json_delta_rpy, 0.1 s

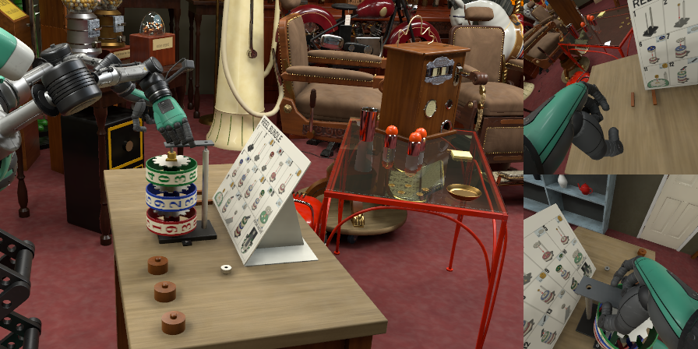R 575 -123 248, 43 1 -90, 0 -100 -1, 18, tips 17 23 108, 18 67 109, 6 45 63, -10 43 56, -22 42 51. L 502 128 211, 8 -15 -99, -90 -43 0, 18, tips 17 -23 107, 17 -70 108, 6 -43 74, -10 -41 66, -21 -39 59. Base. Camera 308 -1595 736, 28 89 -35, 96 -28 5

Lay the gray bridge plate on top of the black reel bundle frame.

{"right": {"position": {"x": -0.1, "y": -0.1, "z": -1.6}, "rotation": {"roll": -0.2, "pitch": 0.2, "yaw": -0.2}, "grip": 0.03}, "left": {"grip": 0.20}}
